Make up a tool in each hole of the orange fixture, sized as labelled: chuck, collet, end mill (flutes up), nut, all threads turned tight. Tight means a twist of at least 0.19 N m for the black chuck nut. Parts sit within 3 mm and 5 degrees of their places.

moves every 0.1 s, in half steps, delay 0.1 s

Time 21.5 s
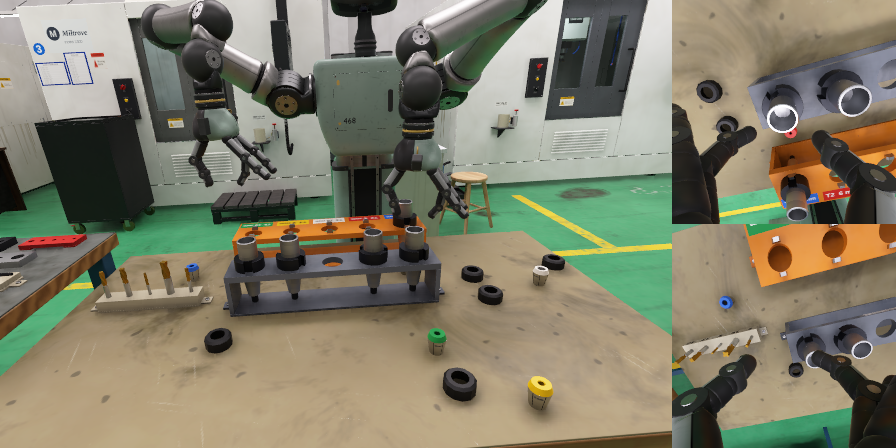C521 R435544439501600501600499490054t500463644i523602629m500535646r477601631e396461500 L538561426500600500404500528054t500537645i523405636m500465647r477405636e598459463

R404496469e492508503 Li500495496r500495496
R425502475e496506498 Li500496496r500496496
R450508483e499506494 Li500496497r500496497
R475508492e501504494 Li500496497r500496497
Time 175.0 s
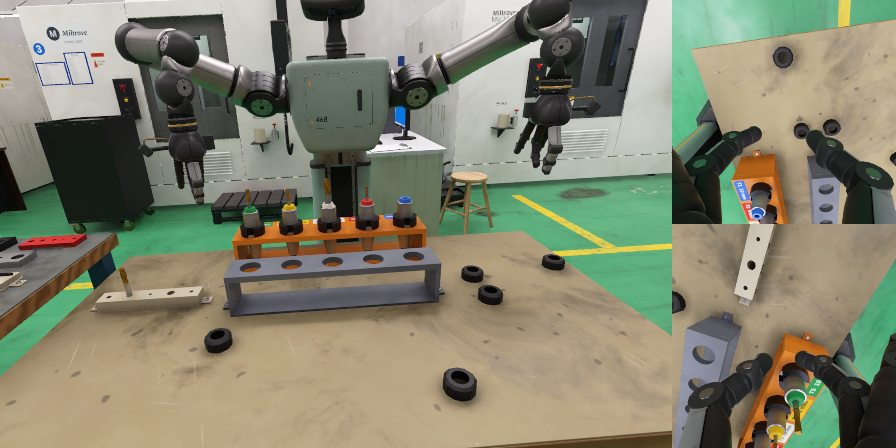C521 R415557449501600501451500587021t500480645i523599632m500519647r477595636e374469508 L614545450500600500485500401043t500531645i523398629m500470647r477397629e634466521

R414532440e506514479
R414536440498502502500r500504496e511514473
R416538442r500504496e511524467
R422544448i500503498e510534463
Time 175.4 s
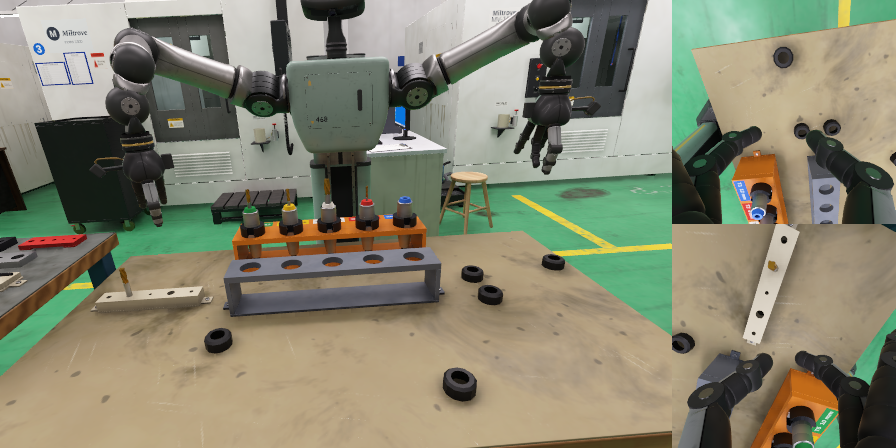C521 R398563437501600501451499587021t500480645i523598633m500519647r477598633e374473503 L614545450500600500485500401043t500531645i523398629m500470647r477397629e634466521

R429550453r500502498e512540463
R448548465i500504496e509542469
R472542481i500504497
R489526493
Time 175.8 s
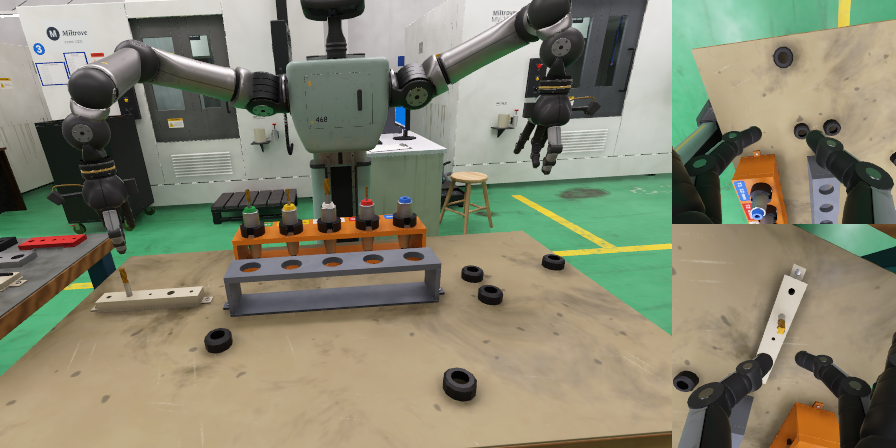C521 R381575425501600501451499587021t500480645i523600632m500519647r477596634e376481496 L614545450500600500485500401043t500531645i523398629m500470647r477397629e634466521

hold
hold
R500498502498500500500
hold
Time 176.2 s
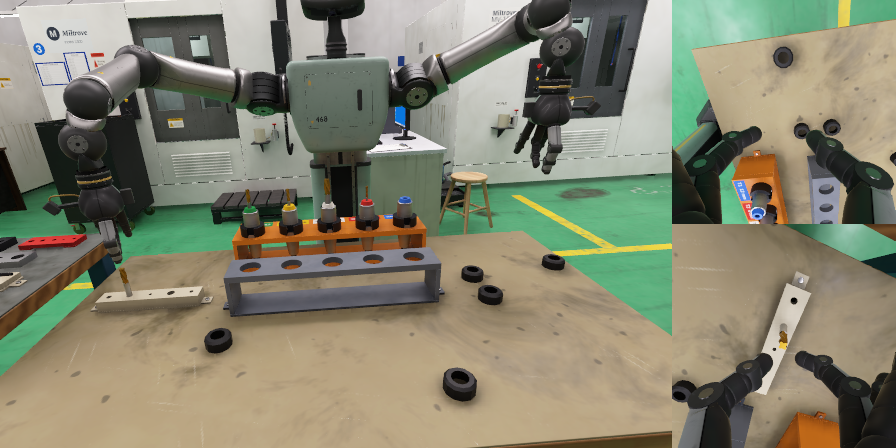C521 R379578424500600501452499587021t500480645i523602629m500519647r477596635e377483495 L614545450500600500485500401043t500531645i523398629m500470647r477397629e634466521

R500502502
R502518502
R502538502e499528492
R500552500e497544490
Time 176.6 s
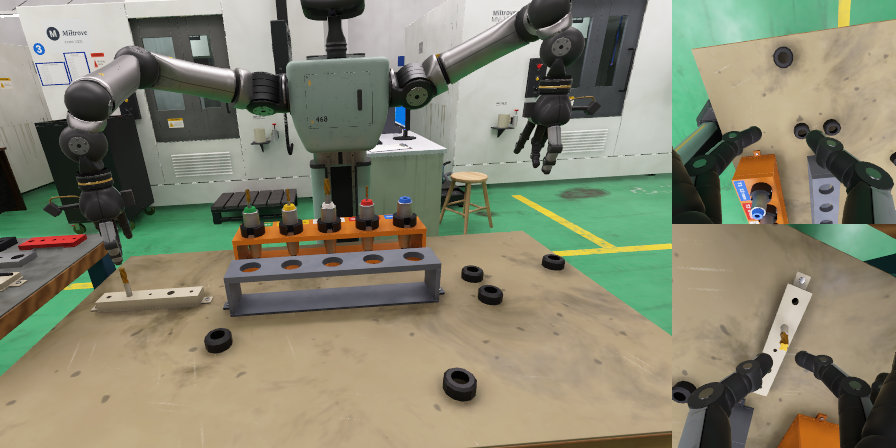C521 R379580424500600500451500587021t500480645i523602629m500519647r477596635e376484495 L614545450500600500485500401043t500531645i523398629m500470647r477397629e634466521

R500556500498500500500e497546490
R500548502
R500538504
R500528504r500504497
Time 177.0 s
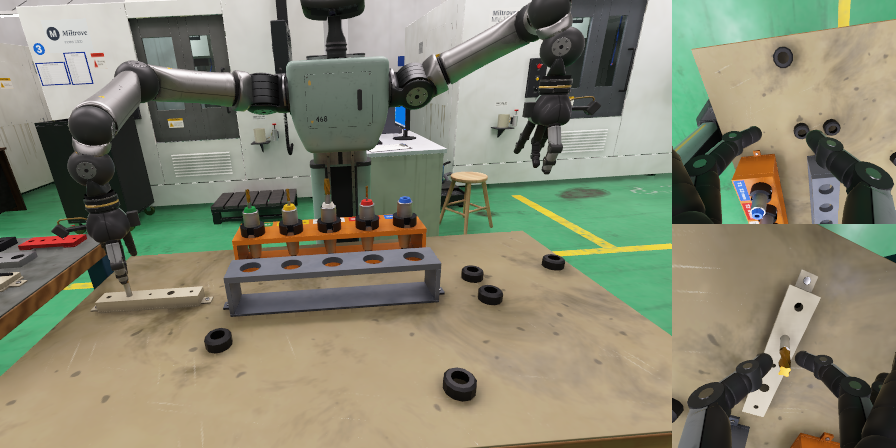C521 R379591424500600500451500587021t500480645i523602629m500519647r477596635e375492493 L614545450500600500485500401043t500531645i523398629m500470647r477397629e634466521

R500520502
R500510502
Rr500504496
Rr500504497
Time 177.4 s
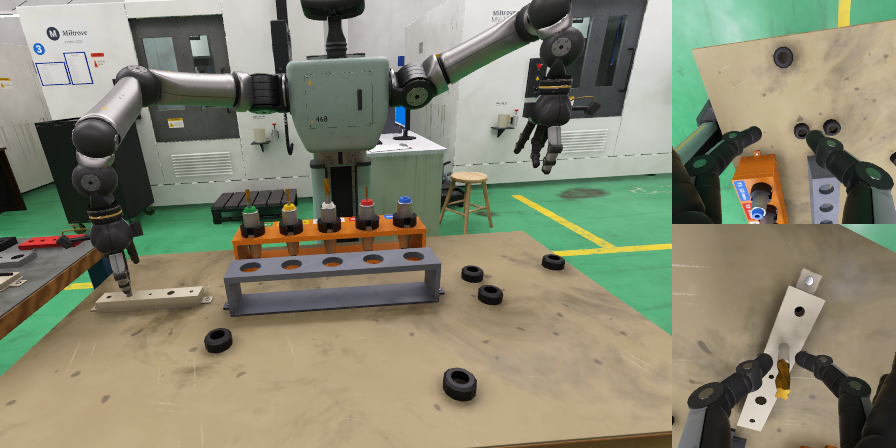C521 R379596424500600499451500587021t500480645i523602629m500519647r477599633e376494493 L614545450500600500485500401043t500531645i523398629m500470647r477397629e634466521

Rr500504496
Rr500503497
hold
Rt500503500m500495499
